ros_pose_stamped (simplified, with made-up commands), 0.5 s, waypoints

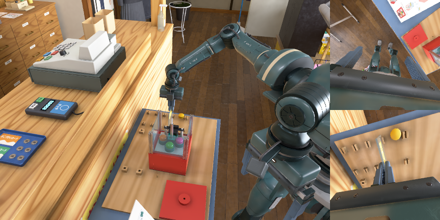R 252 -631 107, 0 1 -100, -79 61 0, 3. L 406 94 448, 0 0 -100, 0 -100 0, 110. Base. Camera 717 275 876, -34 -72 -61, -91 42 1
right_pose: {position: {x: 0.2521, y: -0.6312, z: 0.1069}, orientation: {x: -0.441, y: 0.898, z: 0.002, w: 0.002}}
right_gripper: {position: 0.0028}
left_pose: {position: {x: 0.4056, y: 0.0940, z: 0.4484}, orientation: {x: 1.000, y: 0.001, z: 0.000, w: 0.000}}
left_gripper: {position: 0.1100}
base: {forward: 0.0000, left: 0.0000, turn_left: 0.000}

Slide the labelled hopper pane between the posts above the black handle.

right_pose: {position: {x: 0.2520, y: -0.6312, z: 0.1316}, orientation: {x: -0.441, y: 0.898, z: 0.002, w: 0.002}}
right_gripper: {position: 0.0000}
left_pose: {position: {x: 0.4058, y: 0.0940, z: 0.4483}, orientation: {x: 1.000, y: 0.001, z: 0.000, w: 0.000}}
base: {forward: 0.0000, left: -0.0001, turn_left: 0.000}
